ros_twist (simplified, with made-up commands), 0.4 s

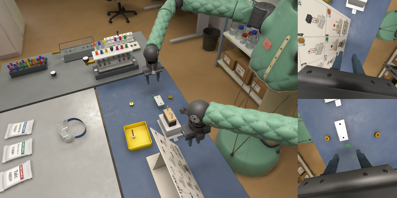R 787 -182 954, 0 1 -100, 100 7 0, 54. L 748 348 1039, 0 0 -100, -100 -7 0, 29. Camera 1017 800 1863, -13 -67 -73, -96 26 -6

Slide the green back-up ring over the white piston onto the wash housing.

right_twist: {linear: {x: 0.003, y: -0.027, z: -0.186}, angular: {x: 0.00, y: 0.00, z: 0.00}}
right_gripper: {position: 0.054}
left_twist: {linear: {x: 0.002, y: 0.000, z: -0.001}, angular: {x: 0.00, y: 0.00, z: 0.00}}
left_gripper: {position: 0.029}
